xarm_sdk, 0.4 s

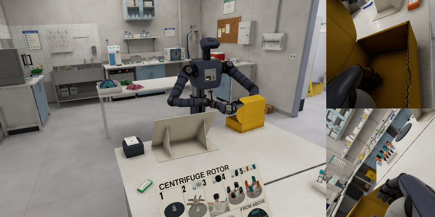R 616 -101 212, 38 92 -1, 91 -38 -14, 33, tips 15 23 124, 21 71 125, 4 71 125, -13 72 122, -28 74 110. L 565 60 16, -4 -5 -100, -64 77 -1, 82, tips 14 2 125, 21 -93 126, 3 -97 124, -13 -96 121, -28 -96 107. Base. Camera 1778 -1068 726, -89 31 -34, 34 94 -5
right.set_servo_cartesian([616.4, -101.2, 211.9, -93.7, -81.9, -18.8])
right.set_gripper_position(295)
right.move_thumb(15.2, 22.9, 124.3)
right.move_index(20.8, 71.4, 125.1)
right.move_middle(3.7, 71.0, 125.4)
right.move_ring(-12.7, 71.6, 121.8)
right.move_little(-27.7, 73.8, 109.7)
left.set_servo_cartesian([565.2, 60.2, 16.5, -179.4, -3.4, -140.2])
left.set_gripper_position(729)
left.move_thumb(14.4, 2.2, 124.7)
left.move_index(20.9, -93.0, 125.9)
left.move_middle(3.0, -97.1, 124.0)
left.move_ring(-12.9, -96.2, 121.2)
left.move_little(-27.5, -95.5, 106.8)
base.move(0.0, 0.0, 0.0)

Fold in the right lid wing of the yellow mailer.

right.set_servo_cartesian([618.3, -133.9, 201.3, -136.3, -69.9, 25.8])
right.set_gripper_position(338)
right.move_thumb(14.6, 19.9, 124.0)
right.move_index(20.8, 73.6, 125.1)
right.move_middle(3.7, 73.0, 125.4)
right.move_ring(-12.7, 73.6, 121.8)
right.move_little(-27.7, 76.0, 109.7)
left.set_servo_cartesian([561.8, 60.8, 3.3, -180.1, -4.2, -140.5])
left.set_gripper_position(598)
left.move_thumb(15.1, -2.6, 124.6)
left.move_index(20.9, -93.3, 125.9)
left.move_middle(3.6, -94.5, 125.0)
left.move_ring(-12.8, -96.2, 121.2)
left.move_little(-27.8, -96.9, 106.1)
